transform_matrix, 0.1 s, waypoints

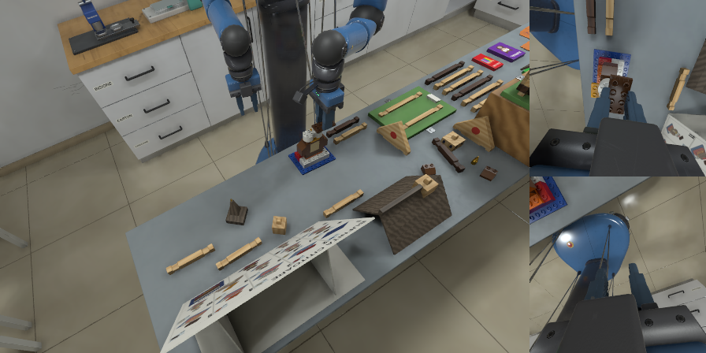R 166 -213 152, 0 0 -100, 0 -100 0, 34. L 323 -20 166, 1 1 -100, 99 16 1, 25. Base. Camera 892 -285 750, -60 7 -80, 26 96 -11
right matrix: 1.000 0.000 0.001 0.166 0.000 -1.000 0.000 -0.213 0.001 0.000 -1.000 0.152; gripper: 0.034
left matrix: -0.159 0.987 0.005 0.323 0.987 0.158 0.006 -0.020 0.005 0.006 -1.000 0.166; gripper: 0.025
base: 0.000 0.000 0.000

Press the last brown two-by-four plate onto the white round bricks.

right matrix: 1.000 -0.002 0.001 0.165 -0.002 -1.000 -0.001 -0.213 0.001 0.001 -1.000 0.152
left matrix: -0.191 0.982 0.002 0.313 0.982 0.191 -0.001 -0.044 -0.002 0.002 -1.000 0.160; gripper: 0.000
